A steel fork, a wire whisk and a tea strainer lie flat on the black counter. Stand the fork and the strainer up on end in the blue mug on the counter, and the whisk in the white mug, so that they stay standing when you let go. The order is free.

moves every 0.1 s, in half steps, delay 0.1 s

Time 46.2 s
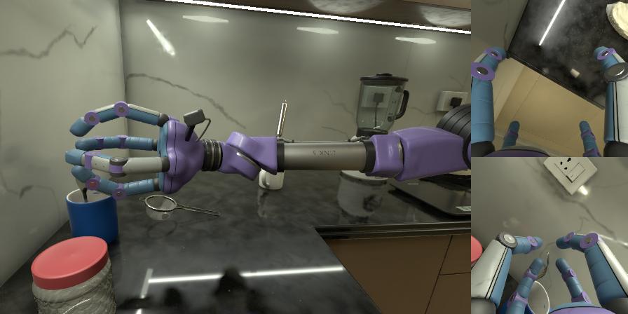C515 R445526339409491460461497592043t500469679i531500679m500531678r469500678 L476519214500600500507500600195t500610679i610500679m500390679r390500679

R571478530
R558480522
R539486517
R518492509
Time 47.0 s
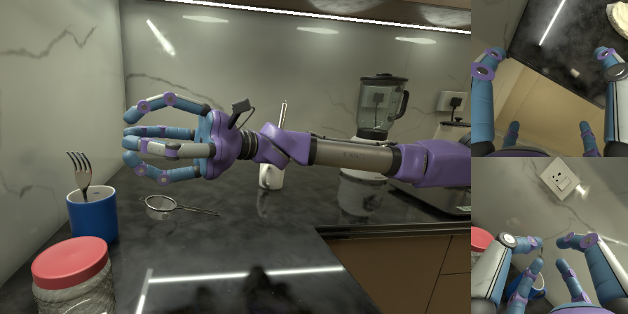C515 R459521345409491460460497592043t500468679i531500679m500531678r469500678 L476518214500600500507500600195t500610679i610500679m500390679r390500679

Rt500499500i502500501m500501501r499500501
Rt500489504i517500505m500512504r484500505
Rt500464508i543500508m500537508r449500507
Rt500445505i589500493m500562504r419500497
Rt500441498i595500478m500566497r404500476
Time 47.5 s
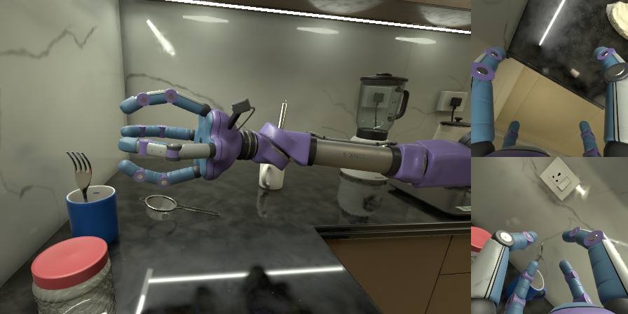C515 R459521345409491460460497592086t500446685i557500686m500552685r440500686 L476518214500600500507500600195t500610679i610500679m500390679r390500679

Rt500455493i571500474m500547493
Rm500524493
Rt500489496i513500489r486500489
Rt500496498i505500496r494500495
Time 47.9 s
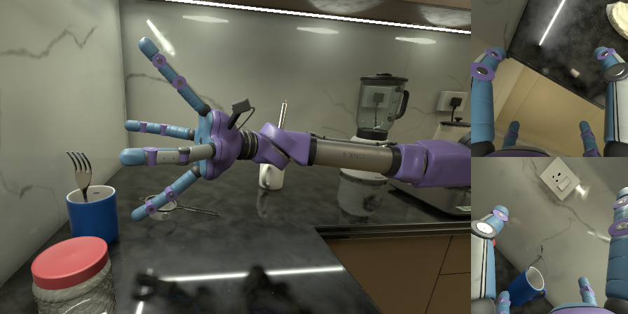C515 R459521345409491460460497592195t500392680i640500663m500608680r359500661 L476518214500600500507500600195t500610679i610500679m500390679r390500679

Rt500498499i505500496r496500497
Ri505500496
Rt500507500m500494500
R499500502497498495500t500514500m500488500
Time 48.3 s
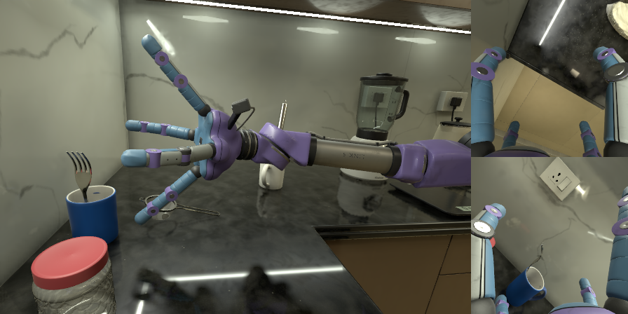C515 R459521345409491460460497592195t500391679i645500658m500608679r353500657 L476518214500600500507500600195t500610679i610500679m500390679r390500679

R498500506496494493500m500488500
R497500510493490486500t500509500m500489500
R498502514491486479500t500506500m500488500
R497502520488484468500t500505500m500488500
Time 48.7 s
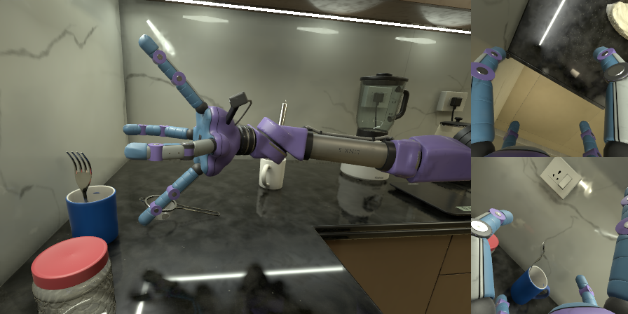C515 R459521346410496456456504590171t500405679i646500658m500595679r354500657 L476518214500600500507500600195t500610679i610500679m500390679r390500679

R498506524486484459500t500505500m500488500
R497512526486488451500t500507500m500488500
R497516528489494447500t500508500m500488500
R496516530490502444500t500508500m500488500
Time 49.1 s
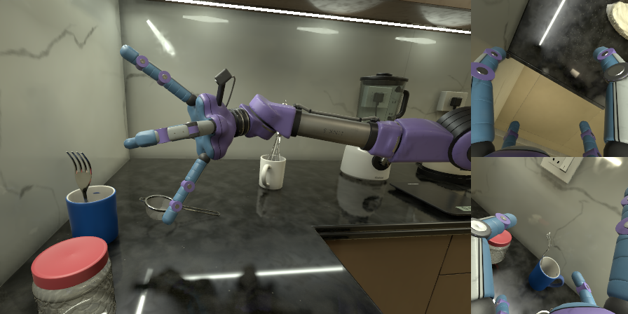C515 R459524351417518447452528583148t500412679i646500658m500580679r354500657 L476518214500600500507500600195t500610679i610500679m500390679r390500679

R498522531492508440500t500508500m500488500
R496524530492516440500t500508500m500488500
R496528530495522441500t500508500m500488500
R497530526497528441500t500509500m500488500
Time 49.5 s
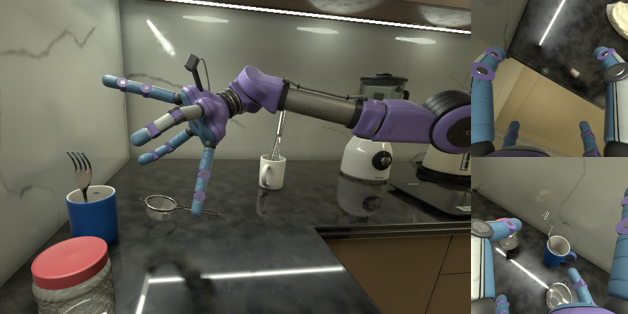C515 R458530358428548451476549583124t500422679i646500658m500566679r354500657 L476518214500600500507500600195t500610679i610500679m500390679r390500679

R497532526501534444500t500508500m500488500
R495534526503540449500t500511500m500488500
R496536524504546454500t500512500m500488500
R497536520507548458500t500512500m500488500
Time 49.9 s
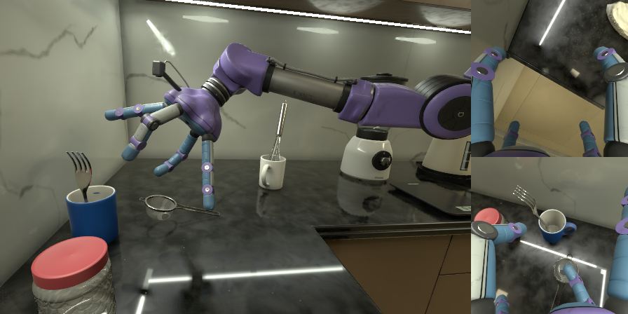C515 R458539365443576470524550583095t500436679i646500658m500550679r354500657 L476518214500600500507500600195t500610679i610500679m500390679r390500679

R497536518508548463500t500512500m500488500
R498530516510544470500t500512500m500487500
R499524512510538478500t500512500m500487500
R498516506508528486500t500512500m500487500
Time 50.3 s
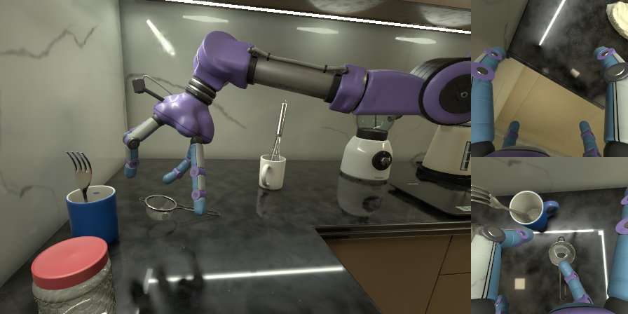C515 R458546369455588490556538574069t500449679i646500658m500538679r354500657 L476518214500600500507500600195t500610679i610500679m500390679r390500679

R497512503506518491500t500512500m500487500
R498508499504510495500t500512500m500488500
Rt500512500m500493499
Rt500512500m500495499
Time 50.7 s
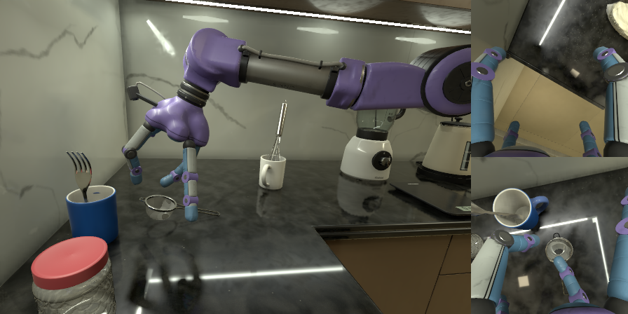C515 R458548370459591498567531567040t500464679i646500658m500524680r354500657 L476518214500600500507500600195t500610679i610500679m500390679r390500679

Rt500513500
Rt500501499i499500500m500496499
Rt500502500i500501500m500499500
Rt500503499m500497499
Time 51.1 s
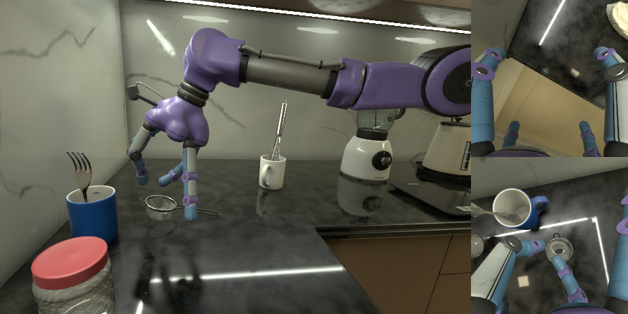C515 R458548370459591498567531567026t500474679i645500658m500520678r354500657 L476518214500600500507500600195t500610679i610500679m500390679r390500679

R499510502498498501500t500509497i496500504m500492496r503500503
R496522505493498504500t500504500i500499500m500501500r501500500
R492544508488498507500t500502499i499500501m500497498r501500501
R487560509487496509500t500498502i502500498m500506503r498500498
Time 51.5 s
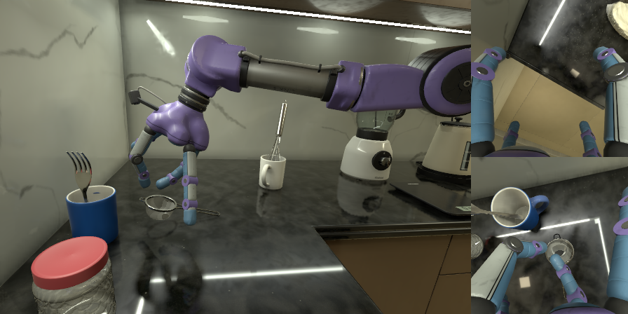C515 R457551371458590494566535567016t500480678i644500659m500516677r356500659 L476518214500600500507500600195t500610679i610500679m500390679r390500679

R484562504490496506500t500500501m500504502
R485552500495498505500
R488534497r498500498
R494520498
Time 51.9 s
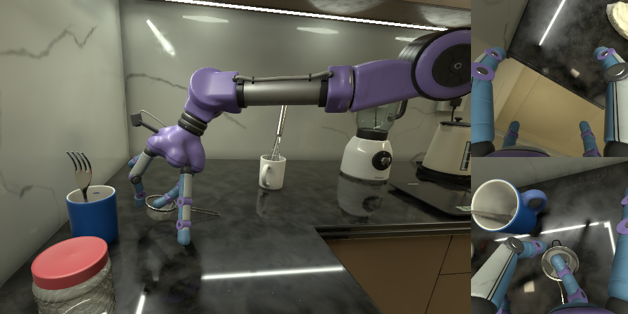C515 R454563371454588488563541566021t500479679i646500658m500520679r357500660 L476518214500600500507500600195t500610679i610500679m500390679r390500679

R496506499500500500500
hold
hold
Rt500502500m500498500r498500498
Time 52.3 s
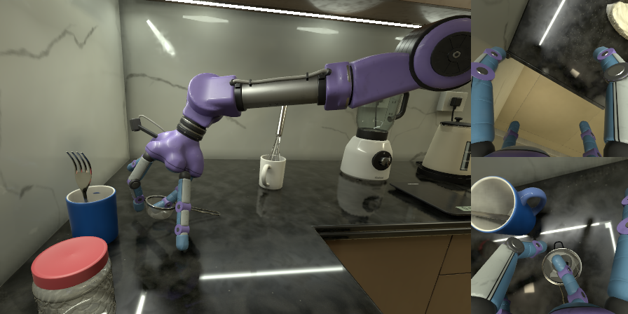C515 R454565371454588488563542566021t500480679i646500658m500520679r356500659 L476518214500600500507500600195t500610679i610500679m500390679r390500679

Rt500505500m500495500
Rt500505500
Rt500505500m500495500
Rt500505500m500495500
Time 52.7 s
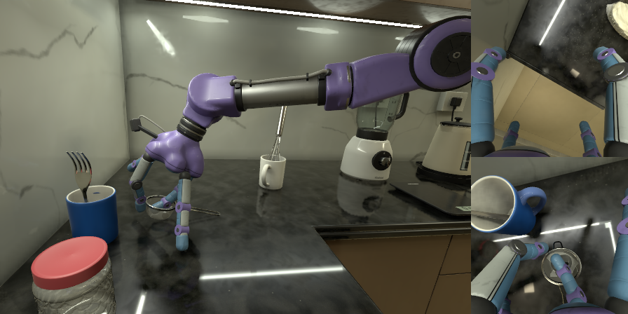C515 R454565371454588488563542566013t500484679i646500658m500516679r357500660 L476518214500600500507500600195t500610679i610500679m500390679r390500679

Rt500505500m500495500
Rt500505500m500494500
Rt500505500m500494500
Rt500502499m500497498
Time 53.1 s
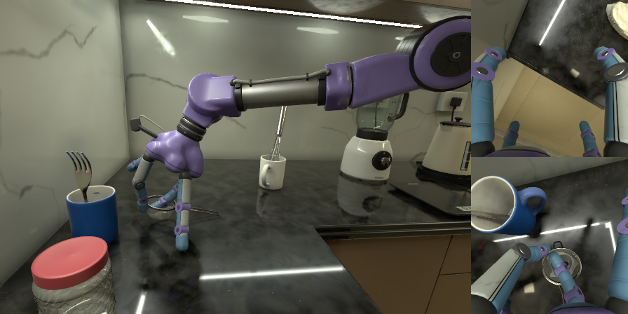C515 R454565371454588488563542566003t500489680i646500658m500512680r357500660 L476518214500600500507500600195t500610679i610500679m500390679r390500679

Rt500505496i497500503m500492494r499500499
Rt500509493i493500506m500487490r503500502
Rt500510493m500485490r507500506
Ri492500506m500487492r508500506
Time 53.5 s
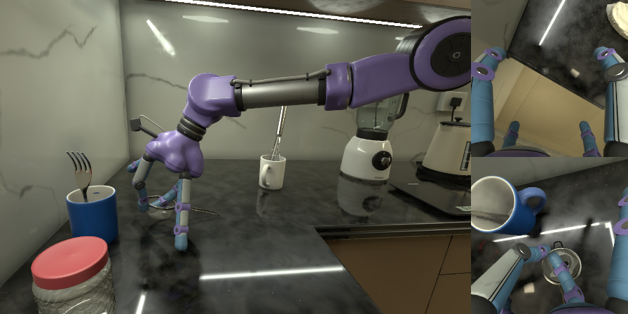C515 R454565371454588488563542566000t500490678i642500661m500510678r361500663 L476518214500600500507500600195t500610679i610500679m500390679r390500679

Ri492500506r506500504
Ri492500506r505500503
Ri492500505r507500504
Ri492500505r508500505
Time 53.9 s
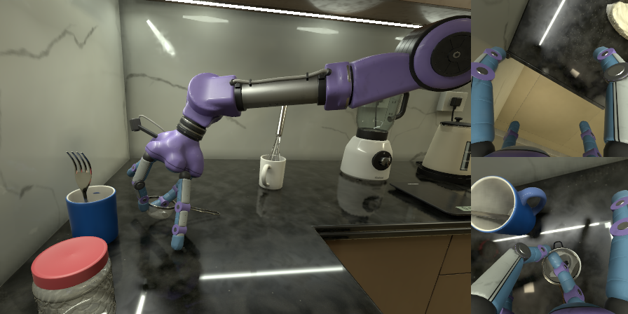C515 R454565371454588488563541566000t500490678i633500668m500509678r369500669 L476518214500600500507500600195t500610679i610500679m500390679r390500679

Ri492500505r508500505
R500496500i492500505r507500504
R498488499i493500504m500488493
R496472499
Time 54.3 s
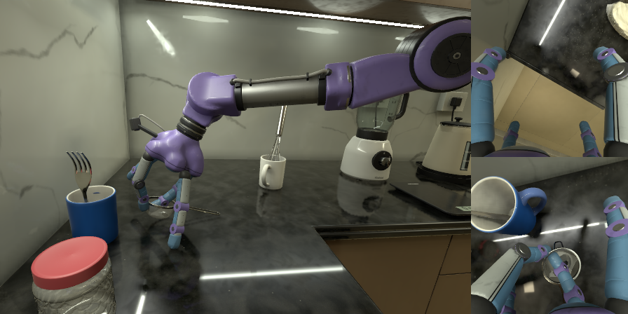C515 R454564371455588488563541566000t500491678i623500674m500509678r378500675 L476518214500600500507500600195t500610679i610500679m500390679r390500679

R494456498497500503500r502500501
R493436496496498507500t500509495i498500501r503500501
R488414492495494511500
R483396485493490517500
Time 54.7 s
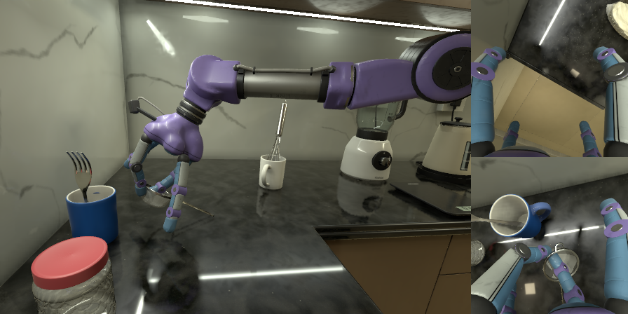C515 R452553370452586486561545566000t500492677i620500676m500510678r381500676 L476518215500600500507500600195t500610679i610500679m500390679r390500679

R479384478492488523500t500507496i498500500m500487492r503500501
R476380473490486530500
R473376468488482536500
R475386464487480542500i498500501m501486492
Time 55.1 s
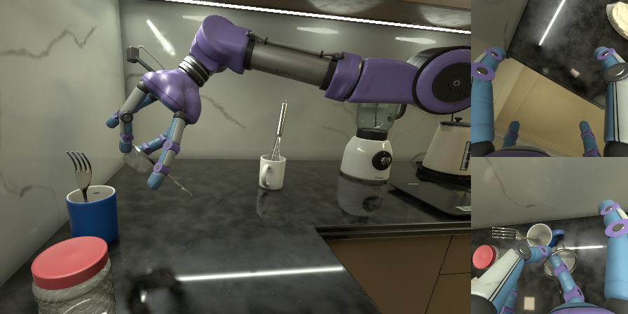C515 R446524364436572474541561568000t500492677i617500676m500510678r384500677 L476518214500600500507500600195t500610679i610500679m500390679r390500679

R472396459487480548500
R470418457486482552500
R470436457485486554500
R473462468488490551500
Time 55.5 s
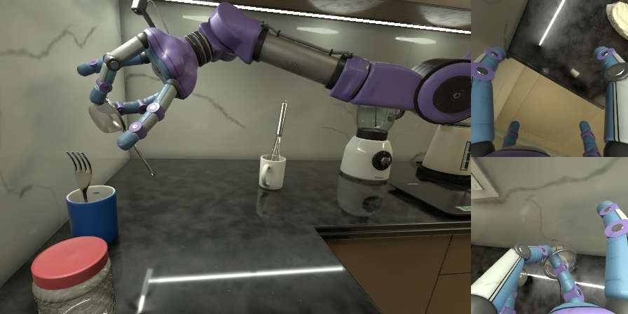C515 R441506355421547461512574566000t500492677i616500677m500510678r384500677 L476518214500600500507500600195t500610679i610500679m500390679r390500679

R479484480492496544500
R484500489494500531500
R489506495495502519500
R494506498497502510500
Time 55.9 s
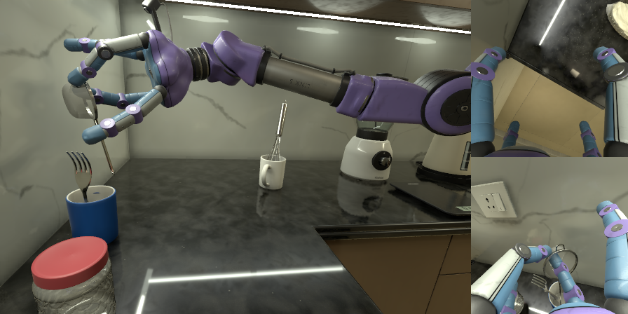C515 R436501351413522457489578562000t500492677i616500677m500510678r384500677 L476518214500600500507500600195t500610679i610500679m500390679r390500679

hold
hold
R502506501499500504500
R506514500496502505500
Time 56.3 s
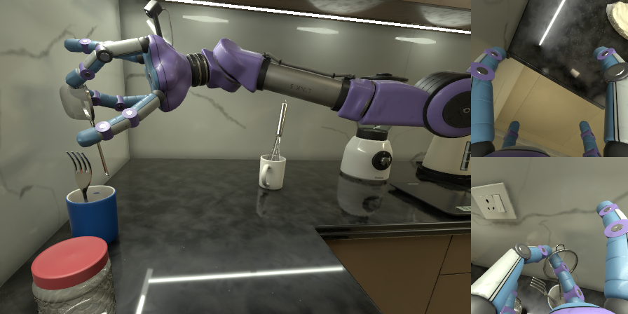C515 R436502351412519457487578561000t500492677i616500677m500510678r384500677 L476518214500600500507500600195t500610679i610500679m500390679r390500679

R510528501494502509500
R513536499492502512500
R514544504494504515500
R515544506493504517500
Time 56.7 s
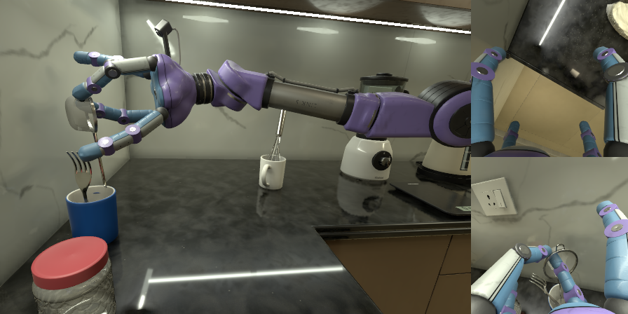C515 R438509351410510458481579558000t500492677i616500677m500510678r384500677 L476518214500600500507500600195t500610679i610500679m500390679r390500679

R512544509493504517500
R512544509494504515500
R511538507494504513500
R511540507494506513500
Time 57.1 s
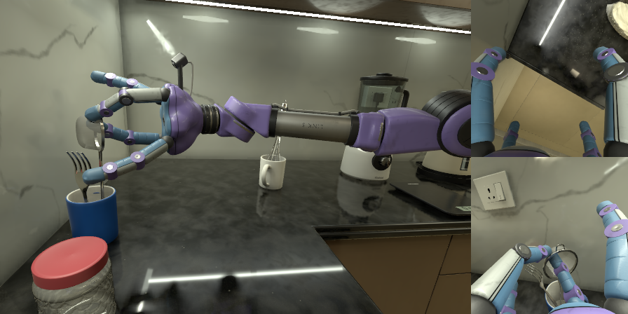C515 R441516353408499460475579555000t500492677i616500677m500510678r384500677 L476518214500600500507500600195t500610679i610500679m500390679r390500679

R511540507494506513500
R511540507494504513500
R509538506494504513500
R509536505493504511500
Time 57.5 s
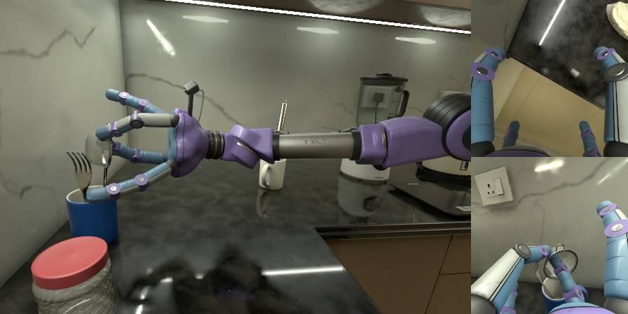C515 R443525354408489464469579553000t500492677i616500677m500510678r384500677 L476518214500600500507500600195t500610679i610500679m500390679r390500679

R510532503494504509500
R507528504495502509500
R503518503498502506500m502485491
R501508502499502504500
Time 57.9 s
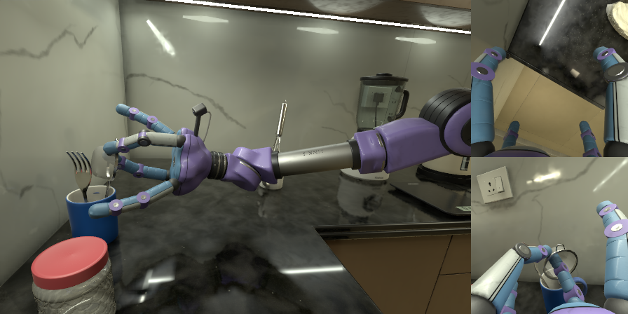C515 R444531355408481466465579551000t500492677i616500677m500510678r384500677 L476518214500600500507500600195t500610679i610500679m500390679r390500679

R502504501
hold
hold
R500500500
Rt500505497m501489493
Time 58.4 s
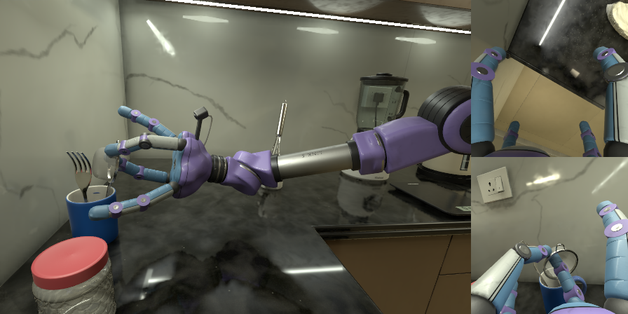C515 R445532356408480467465579551000t500492677i616500677m500510678r384500677 L476518214500600500507500600195t500610679i610500679m500390679r390500679

Rt500502499m500496498
Rt500499500m500501500
Rt500497500m500503500
Rt500495500m500505500
Rt500487500i515500492m500512499r485500492
